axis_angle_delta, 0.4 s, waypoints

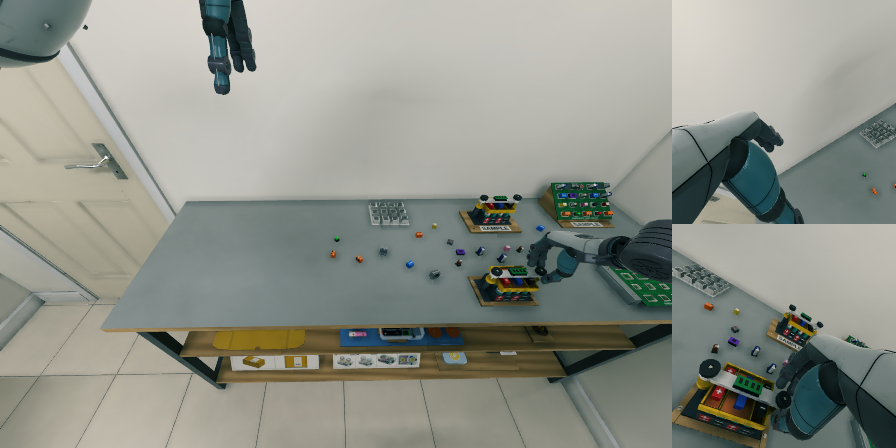R 554 -563 109, 0 -1 -100, 99 -15 0, 31, tips 21 32 154, 34 84 155, 9 84 155. L 655 159 553, 0 0 -100, -100 0 0, 119, tips 21 14 152, 30 -130 154, 6 -130 154. Base. Camera 186 -1 648, 72 -1 -70, -2 -100 0

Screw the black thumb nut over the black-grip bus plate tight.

right position: 0.1 -0.2 0.1; rotation: 0.01 -0.03 1.00 14.0; thumb: 0.0 0.0 0.0; index: 0.0 0.1 0.0; middle: 0.0 0.0 0.0
left position: 0.0 0.0 0.0
base: 0.0 0.0 0.0
